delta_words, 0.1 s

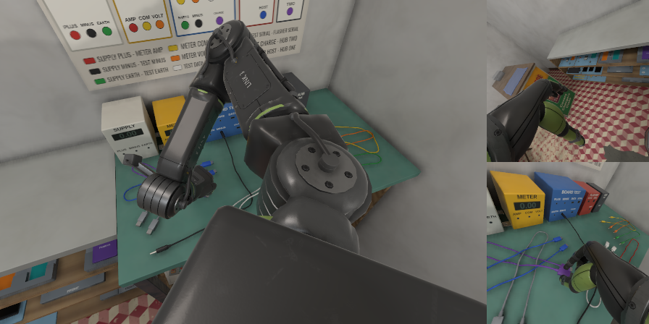R -140 517 340, -25 95 18, 58 0 82, 4, tips 15 32 124, 16 59 126, 6 44 67, -10 41 59, -22 41 54. L -414 318 -255, 0 100 0, 92 0 -39, 96, tips 15 12 123, 21 -106 124, 4 -106 125, -13 -107 122, -28 -104 102. Base. Head -67 50. Camera 576, 0 76 65, 100 0 0

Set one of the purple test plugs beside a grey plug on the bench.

R left 5 near 2 tipnear 1 cw 3 close 4t500506498i501495499m500500499r499500500l501500499 L right 0 B500500500
